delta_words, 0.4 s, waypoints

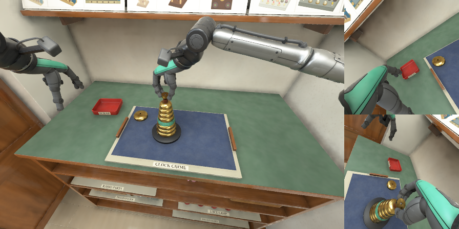R -21 267 390, 2 100 -1, -76 2 65, 21, tips 15 30 124, 24 66 125, 6 67 124, -10 40 59, -21 40 54. L -324 248 358, -1 100 0, 5 0 -100, 96, tips 15 12 123, 24 -105 124, 6 -106 125, -10 -40 66, -21 -39 60. Base. Camera 482, 0 68 74, 100 -1 0

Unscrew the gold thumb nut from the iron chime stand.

R away 1 ccw 3 open 6t501497500i500503500m500504501r500500502l500500502 L right 0t500500500i500500500m500500500r500500501l500500500 B500500500
